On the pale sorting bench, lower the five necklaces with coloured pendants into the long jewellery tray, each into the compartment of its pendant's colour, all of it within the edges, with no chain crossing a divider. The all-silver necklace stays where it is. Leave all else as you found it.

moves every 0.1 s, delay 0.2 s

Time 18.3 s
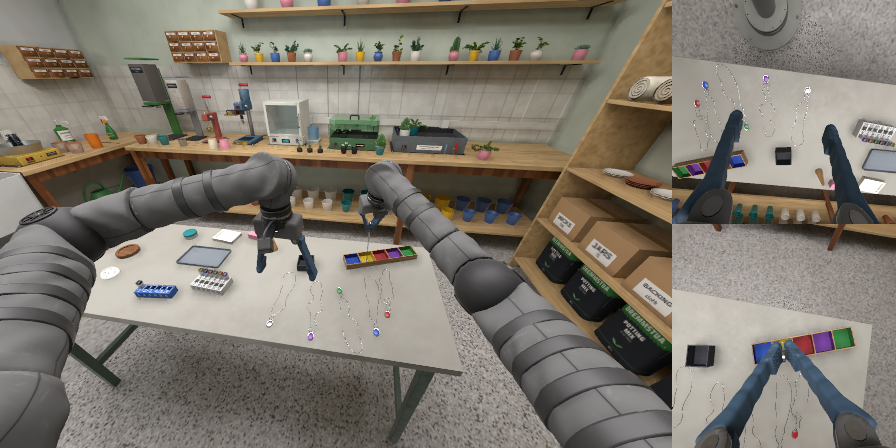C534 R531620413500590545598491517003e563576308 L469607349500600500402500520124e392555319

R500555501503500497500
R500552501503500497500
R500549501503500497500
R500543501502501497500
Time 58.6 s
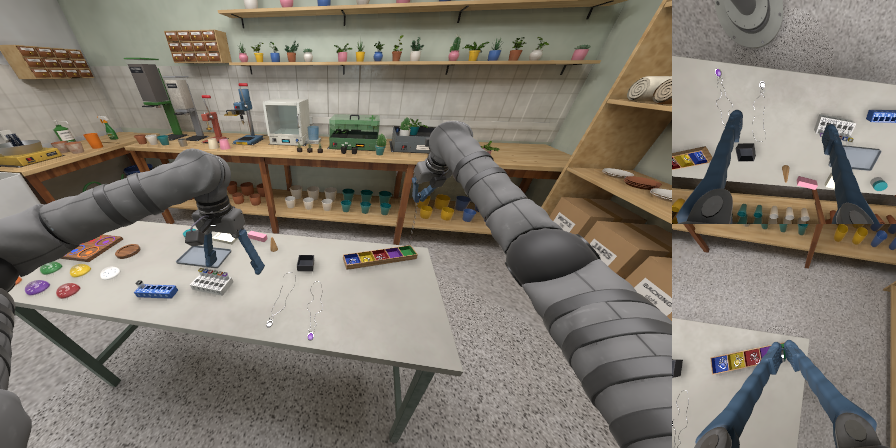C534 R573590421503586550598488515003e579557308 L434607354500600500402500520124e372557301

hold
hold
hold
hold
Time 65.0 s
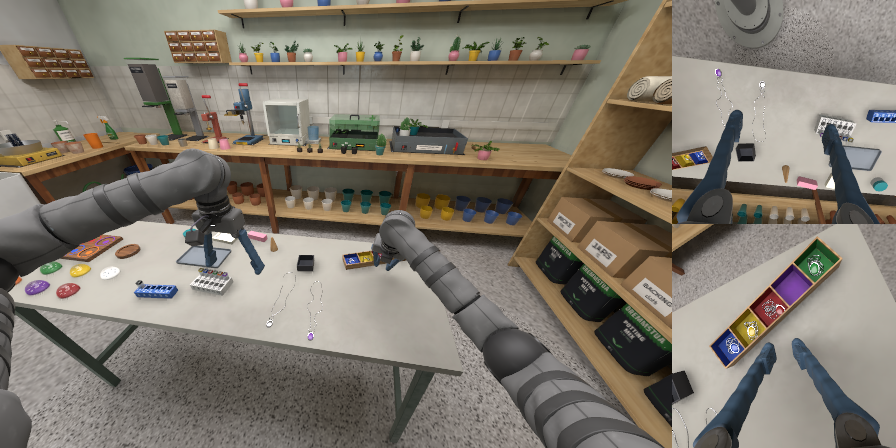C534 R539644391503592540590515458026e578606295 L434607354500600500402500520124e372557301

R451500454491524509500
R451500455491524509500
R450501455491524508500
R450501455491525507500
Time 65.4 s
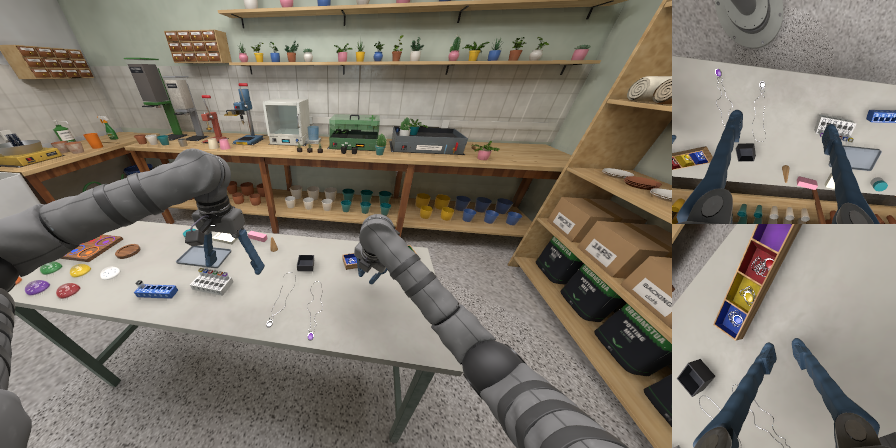C534 R524644376502595531574520435026e568611293 L434607354500600500402500520124e372557301

R450500455491525507500e467505496
R450500455491525506500e481495504
R450499455491525506500e495483513
R450500454490525505500e502473519
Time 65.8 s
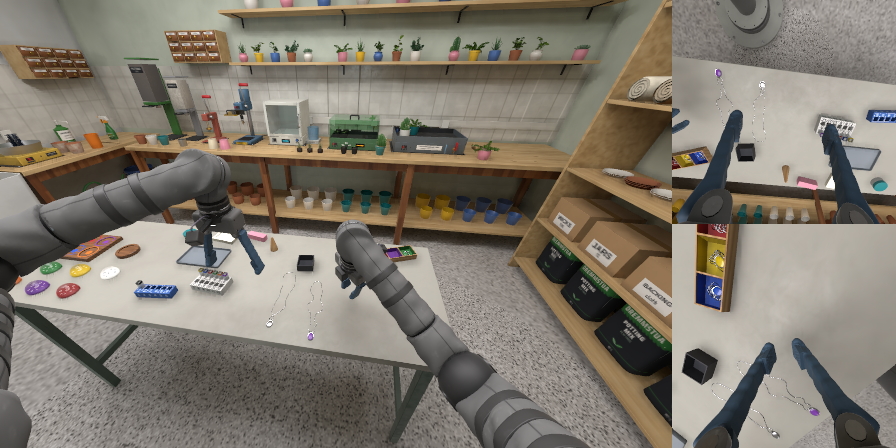C534 R508644362501598522552518416026e558614291 L434607354500600500402500520124e372557301

R451501454490525505500e503466522
R452501453489525504500e495470519
R454503454489525504500
R458510459489526503500
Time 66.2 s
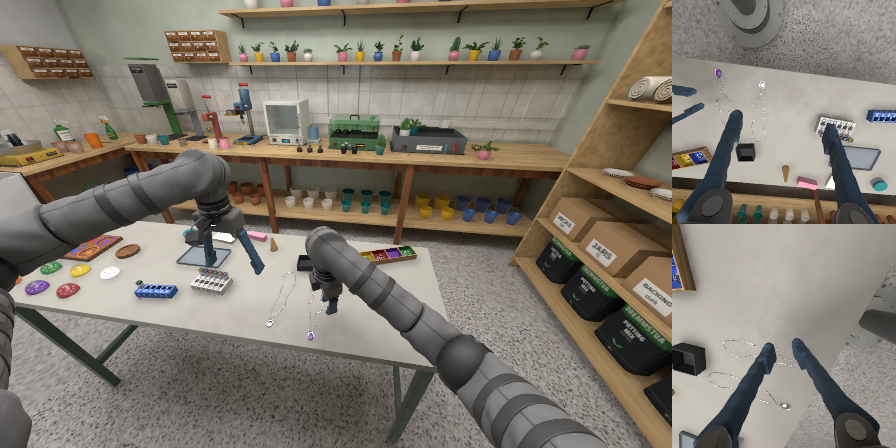C534 R492644348501599513526512404026e558606297 L434607354500600500402500520124e372557301

R464518466490525502500
R475518476492520502500
R484514485495513501500
R492507492497507501500
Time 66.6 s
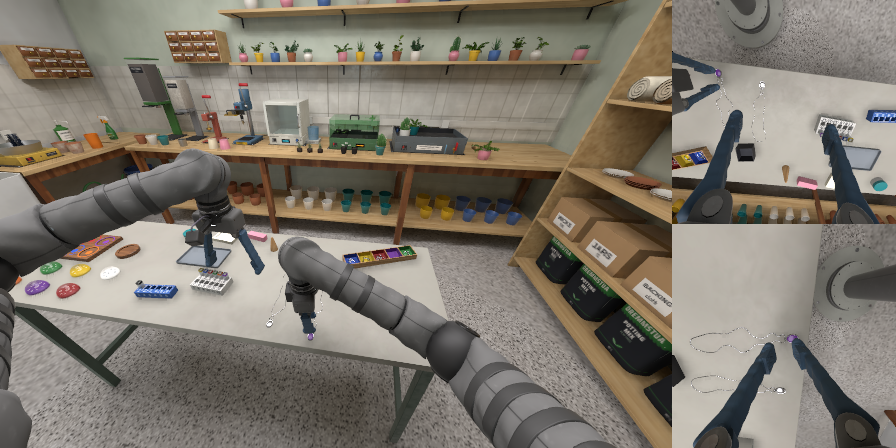C534 R480648336501600502499502400026e552603298 L434607354500600500402500520124e372557301

hold
R499501499
hold
hold
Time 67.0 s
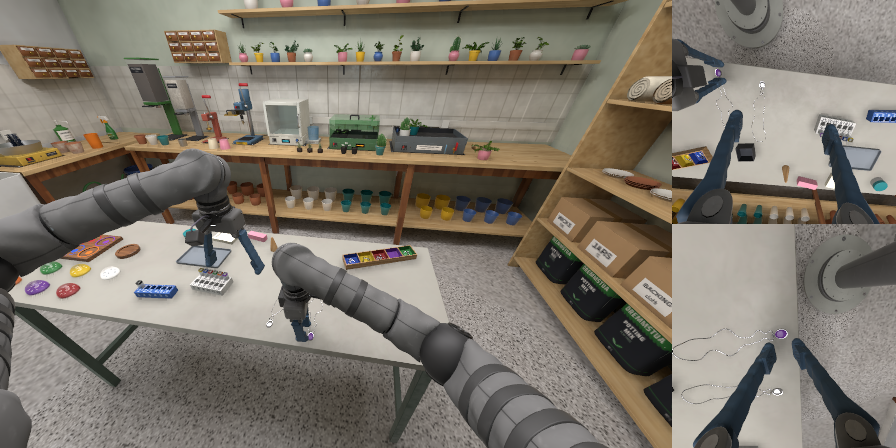C534 R478650334500600500493500400026e550603297 L434607354500600500402500520124e372557301

R510509499
R517516499
R517519498
R510516499
R504512499
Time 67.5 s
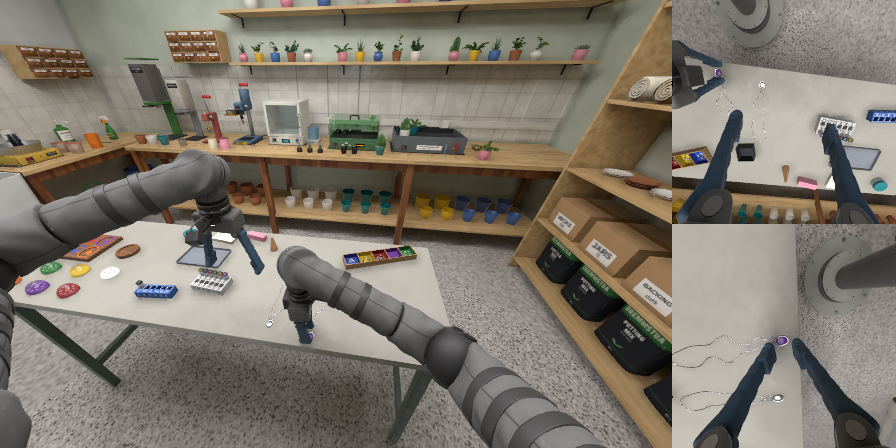C534 R482653334500600500493500400026e554606296 L434607354500600500402500520124e372557301

R501509500
R501507501e498507495
R501507503
R501507504
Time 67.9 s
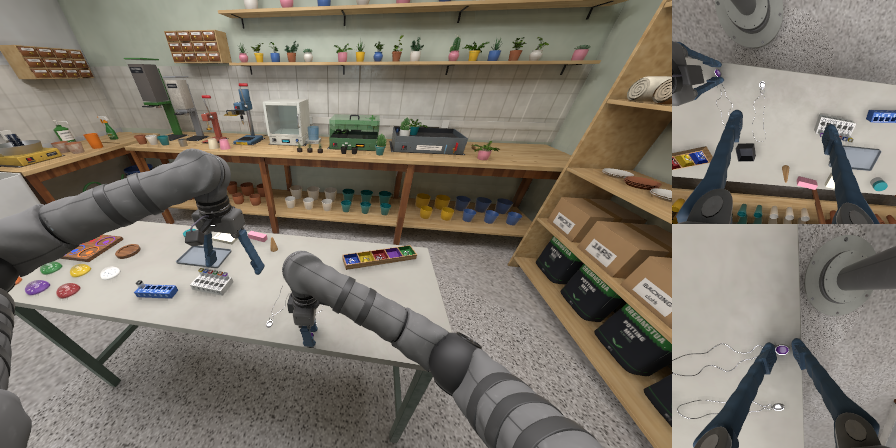C534 R483655334500600501493501400025e554608295 L434607354500600500402500520124e372557301

R502507505499501500475
hold
R500505500499500500500
hold
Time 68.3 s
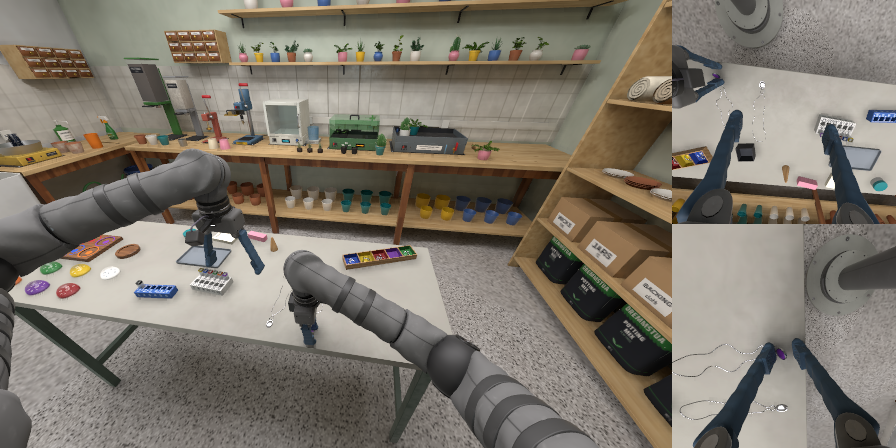C534 R483656336499600500493500400026e554609294 L434607354500600500402500520124e372557301

R500503499
hold
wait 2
R500492499
R500481499
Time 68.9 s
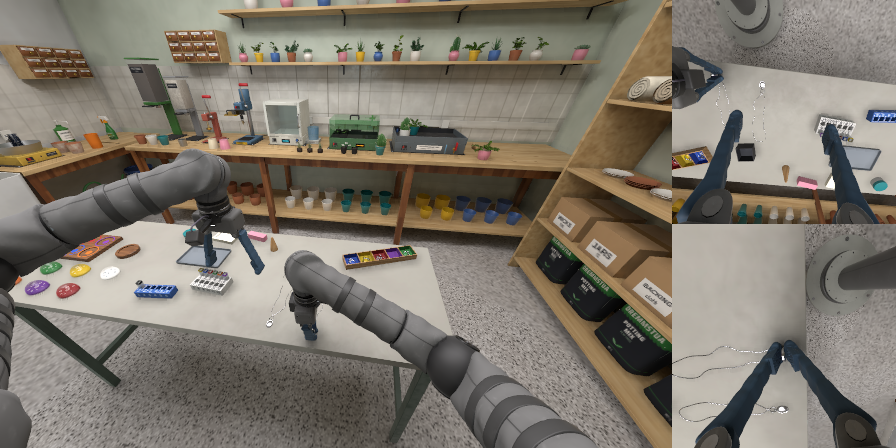C534 R483656336500600500493500400003e554609294 L434607354500600500402500520124e372557301

R500462500501497500500
R499446500502493500500
R500435500503488499500e511447527
R500431500503484499500
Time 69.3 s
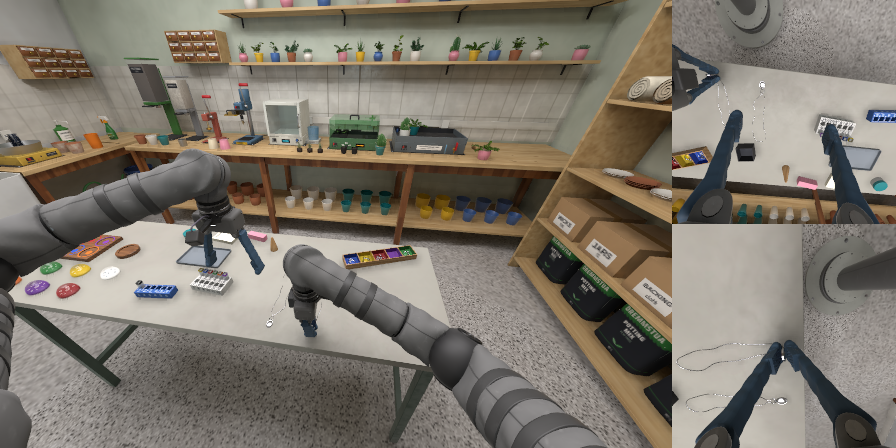C534 R483647336499600501496501400003e555603298 L434607354500600500402500520124e372557301

R501431500504482499500
R500432500504481499500e509438521
R500437500504481499500
R500442500504481498500
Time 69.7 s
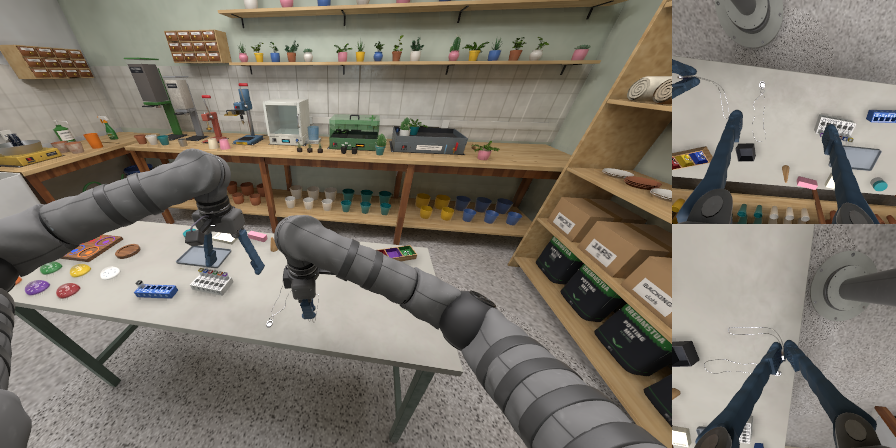C534 R483625336500600506514506401003e559585306 L434607354500600500402500520124e372557301

R500449500504481498500
R500454500505481498500e503457506
R500458500505481498500
R501461501505482497500
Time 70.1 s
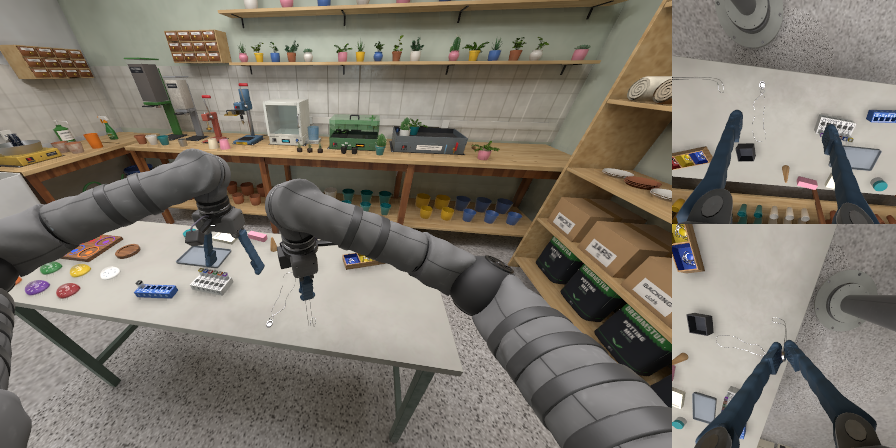C534 R483610336500599510532510406003e560573309 L434607354500600500402500520124e372557301

R504465504505482497500
R508468509505482497500e507473501
R514473515504481497500e511480500
R520478522504481497500e516484500
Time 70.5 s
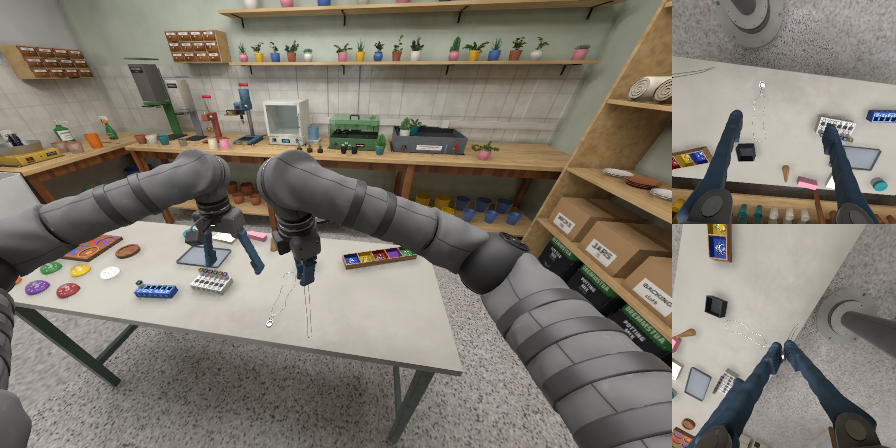C534 R484596337500599517553514416003e561560310 L434607354500600500402500520124e372557301

R526486528505482496500e519494499
R531493534505482496500e521505499
R538497541506482496500
R543500547505482495500e524516498
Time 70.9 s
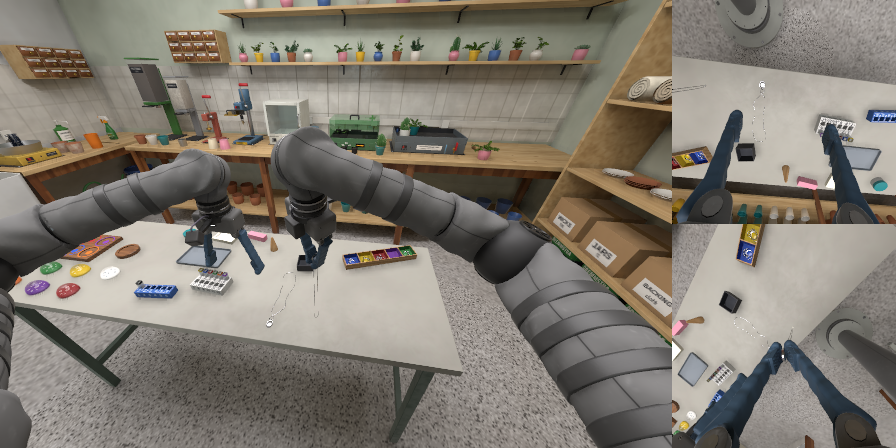C534 R491590345500598521570516430003e567556310 L434607354500600500402500520124e372557301

R546501550506482495500e523518497
R548500551506482495500e519520497
R548500551506482495500e517519496
R549500552506482494500e515516496
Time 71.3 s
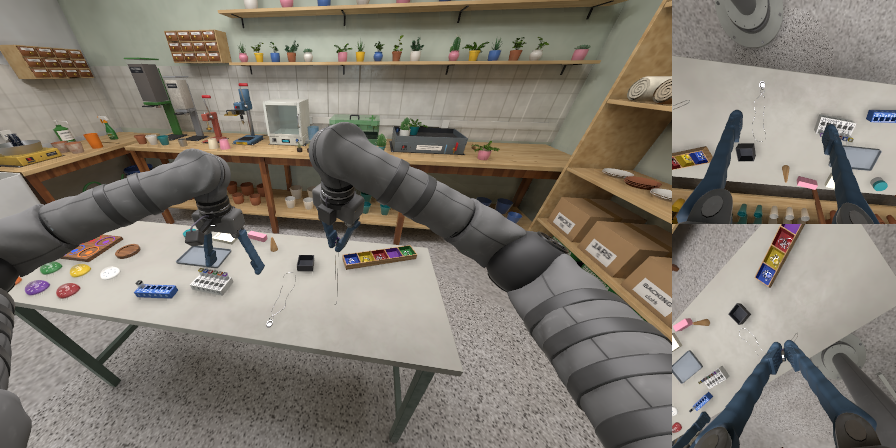C534 R503590358499597526581515444003e572560309 L434607354500600500402500520124e372557301

R548501552506482494500
R548500552506482493500
R548501552506482493500
R548500552506482493500
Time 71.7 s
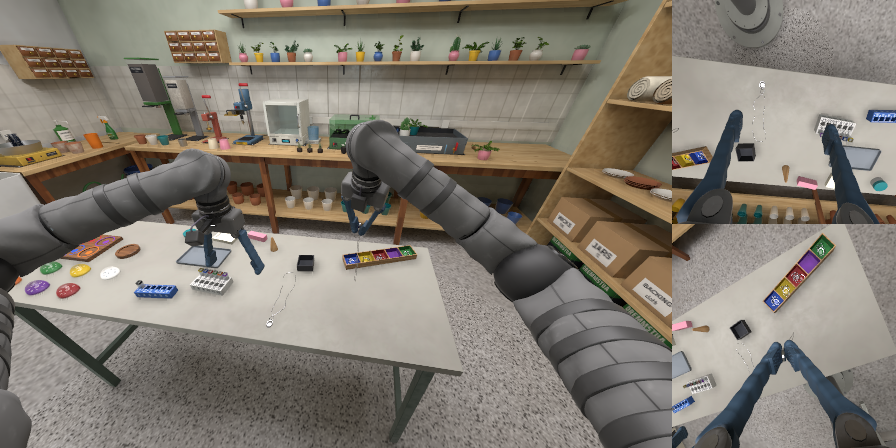C534 R520590376499595531593512465003e577567308 L434607354500600500402500520124e372557301

R548501552506482493500
R548500552507482493500
R548500552507483493500
R547499551507483492500
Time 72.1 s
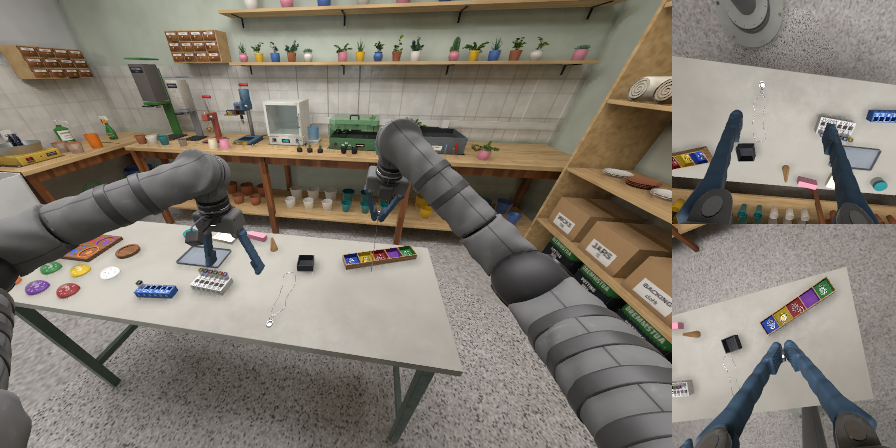C534 R536591393499593536599507484003e577569308 L434607354500600500402500520124e372557301

R544499548507483492500
R540499544507483492500
R534499538507484492500
R529498532506486493500
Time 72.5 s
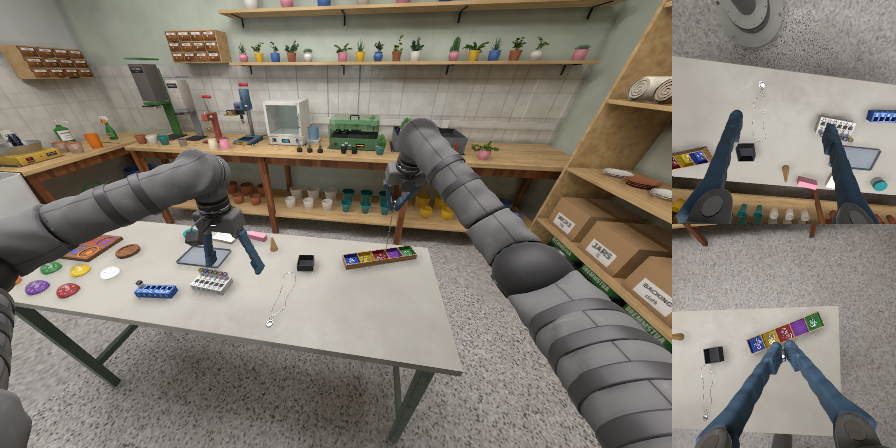C534 R550591408499591541600499503003e576563309 L434607354500600500402500520124e372557301

R521498525505490495500
R516499519504493496500
R509499512
R504499507
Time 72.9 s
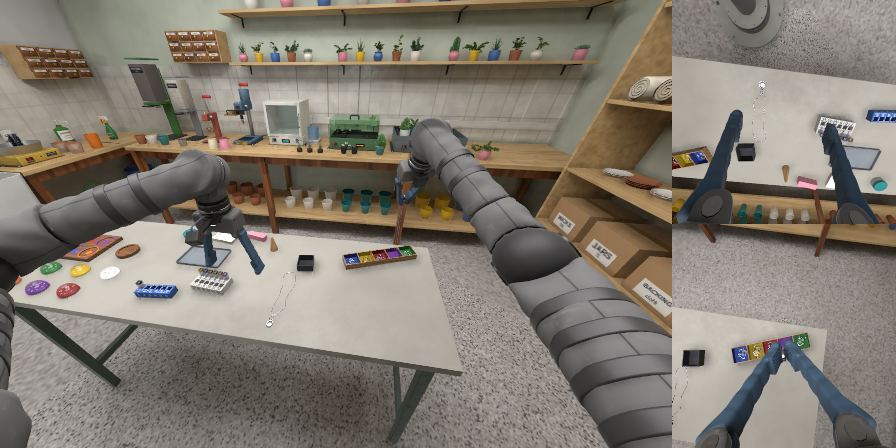C534 R559591417499589545598493516003e574557309 L434607354500600500402500520124e372557301

hold
hold
hold
hold
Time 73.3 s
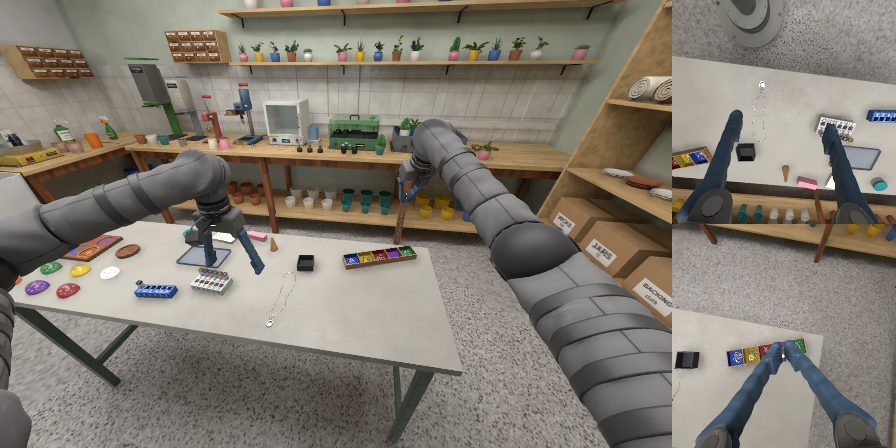C534 R560591418500589546598491518003e573556309 L434607354500600500402500520124e372557301

hold
hold
hold
hold
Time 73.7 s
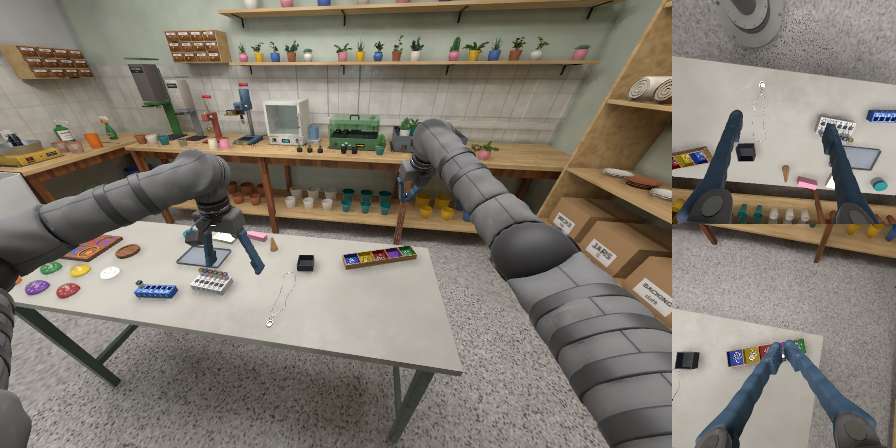C534 R560590419500589546598491518003e573556309 L434607354500600500402500520124e372557301

hold
hold
hold
hold
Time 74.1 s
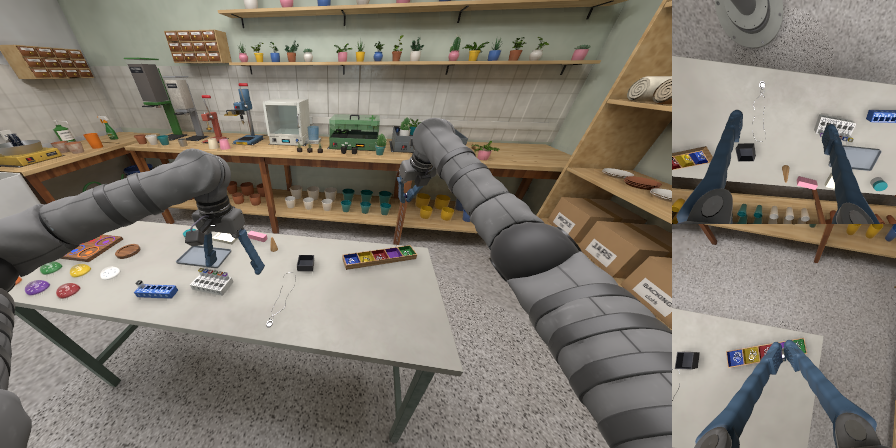C534 R560590419500589546598491518003e573556309 L434607354500600500402500520124e372557301

hold
R500508500500500501500
R499518500501499503500
R499531500502499504500
R499541500503499506500
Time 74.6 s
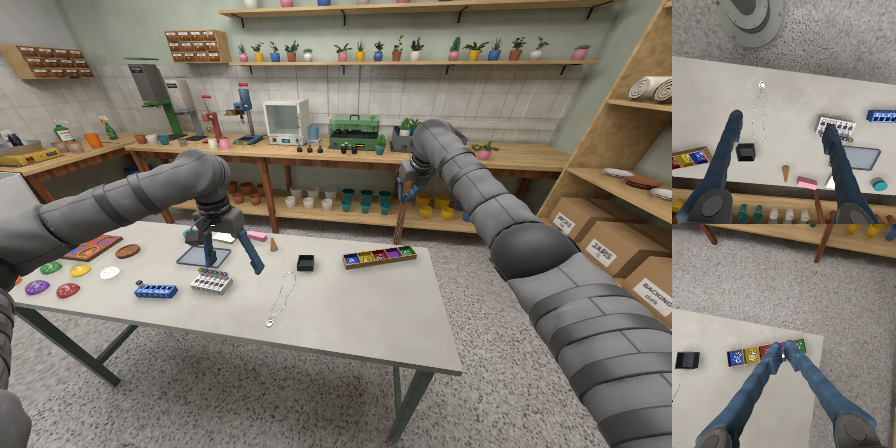C534 R559592419499589546598492518003e573558309 L434607354500600500402500520124e372557301

R499548500503498506500
R498552500503498507500
R498554500503498507500
R498555500503498508500
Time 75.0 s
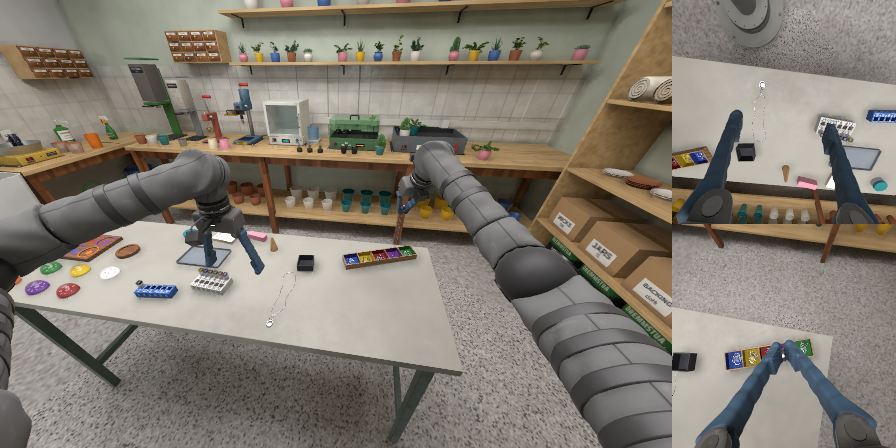C534 R559606419493587549598497519003e579570307 L434607354500600500402500520124e372557301

R499555500503498507500
R499555500503498507500
R499555501504498507500
R500555501504498507500
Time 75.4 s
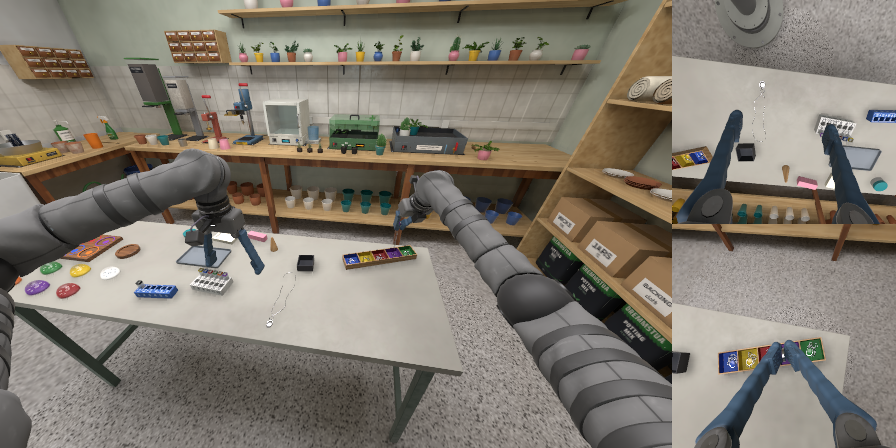C534 R558624419485585551598504521003e582582304 L434607354500600500402500520124e372557301

R499553501504499507500
R499549501503499507500
R498543501503499506500
R499536501502499505500
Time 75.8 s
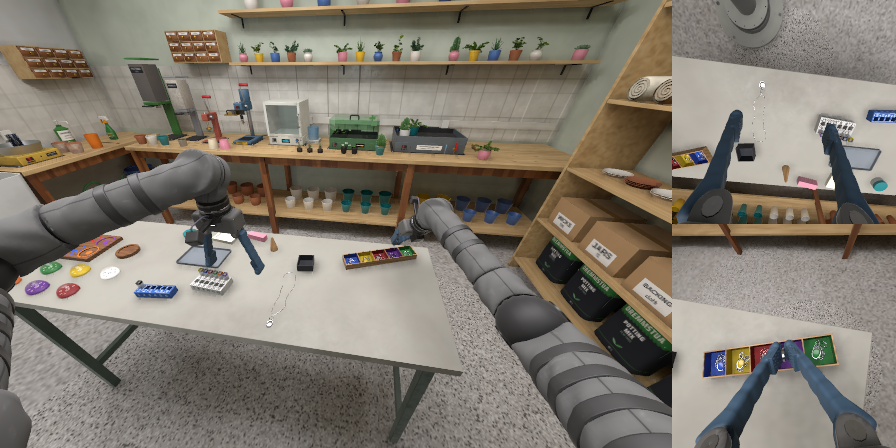C534 R558641419478581554597511523003e583591301 L434607354500600500402500520124e372557301

R499528501
R500520501501499502500
R499514501e500498501
R499509501501500501500e505495501
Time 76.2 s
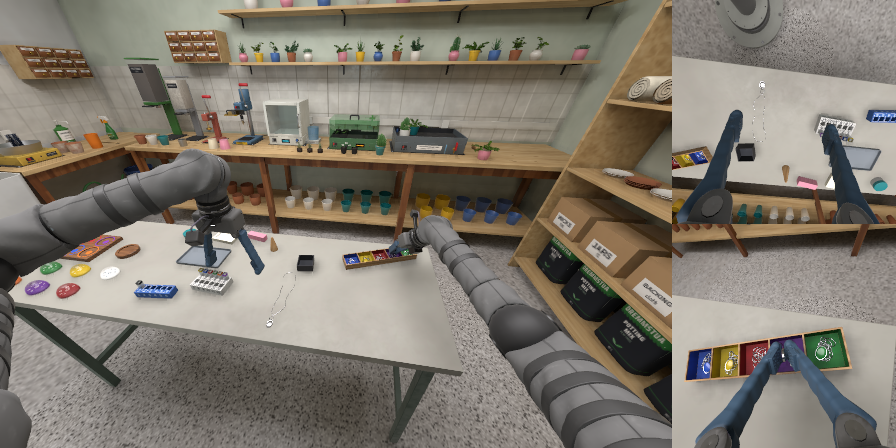C534 R558650419474579555596515525003e581594300 L434607354500600500402500520124e372557301

hold
R501502500
hold
hold
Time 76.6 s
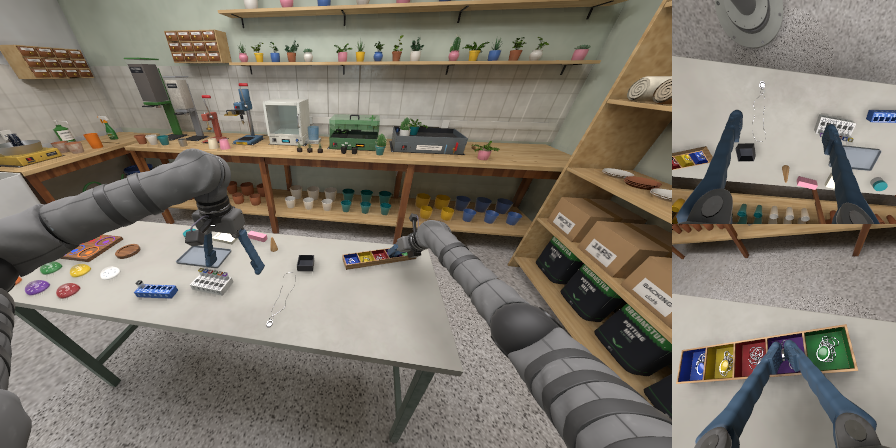C534 R558653420473578556596515525003e582593300 L434607354500600500402500520124e372557301

hold
R500500500500500500510
R500500500500500500508
hold
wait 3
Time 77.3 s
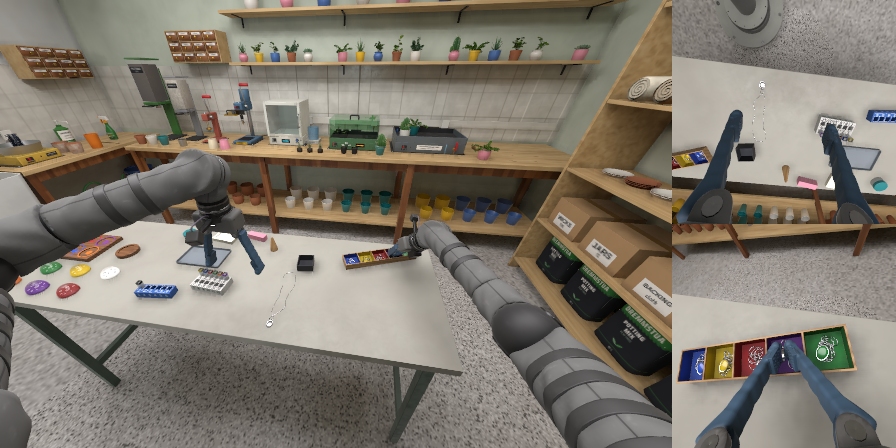C534 R558653420473578556596516525012e582593300 L434607354500600500402500520124e372557301

R500500500
R500494500
R500486500
R500475500
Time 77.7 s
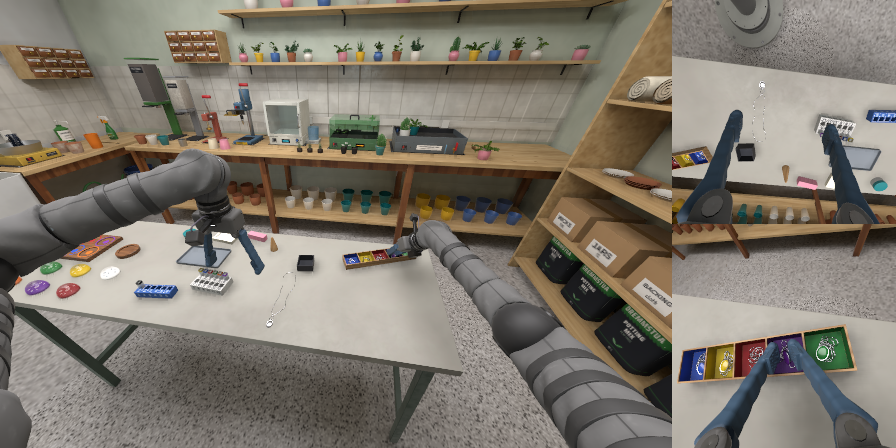C534 R558653420473578556596516525014e582593300 L434607354500600500402500520124e372557301

R500466500500500499526
R501465500498501496500
R501466500495502492500
R500465500494503488500
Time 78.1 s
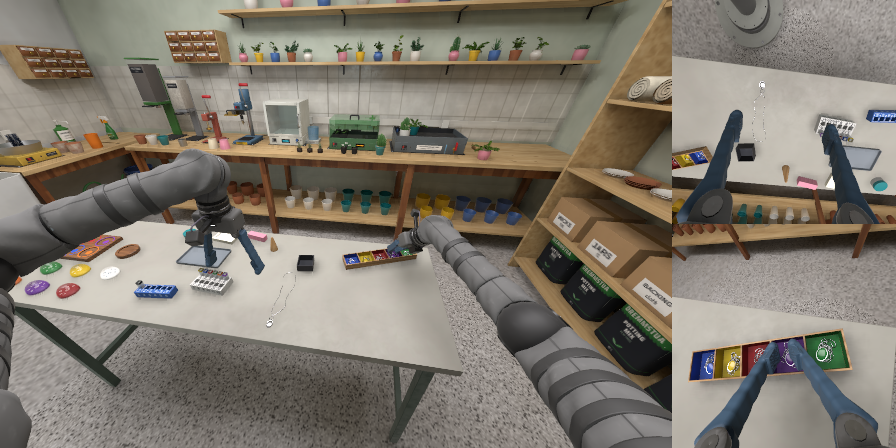C534 R558645420473578556596515525014e585590300 L434607354500600500402500520124e372557301

R500461500493503485500
R501463500492504484500
R501467500492504484500
R500477499493503487500
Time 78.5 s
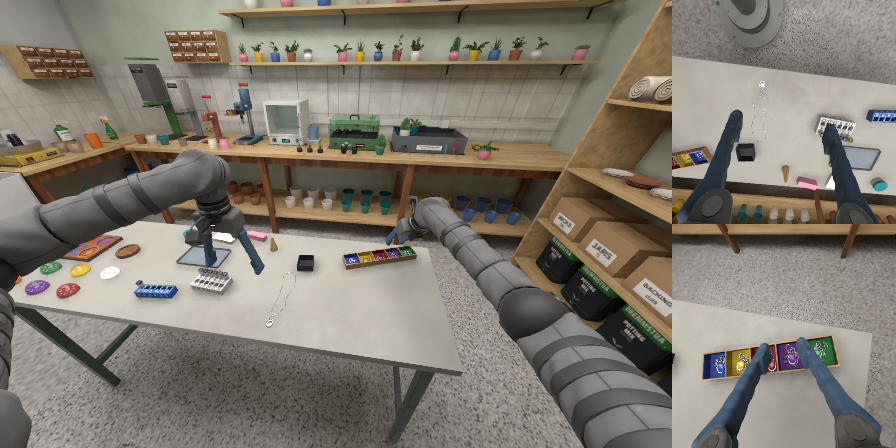C534 R558634420485584551598504521040e581581305 L434607354500600500402500520124e372557301

R500485499496502491500
R501492499498501495500
hold
hold
